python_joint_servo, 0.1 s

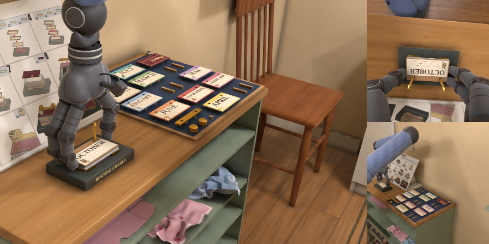R joints 111 5 -113 99 -65 17 105, 695 149 844, 0 1 -100, 19 98 1, 97, tips 0 -62 176, 15 57 177, -15 57 178. Torso joints 561. Camera 264 880 1346, 27 -84 -46, -94 -34 7
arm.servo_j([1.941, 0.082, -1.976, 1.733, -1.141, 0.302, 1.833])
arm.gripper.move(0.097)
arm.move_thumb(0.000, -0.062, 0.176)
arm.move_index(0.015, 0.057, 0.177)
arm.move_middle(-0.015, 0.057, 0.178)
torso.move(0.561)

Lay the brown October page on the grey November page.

arm.servo_j([1.946, 0.079, -1.986, 1.734, -1.131, 0.304, 1.836])
arm.gripper.move(0.101)
arm.move_thumb(0.000, -0.064, 0.176)
arm.move_index(0.015, 0.060, 0.177)
arm.move_middle(-0.015, 0.060, 0.178)
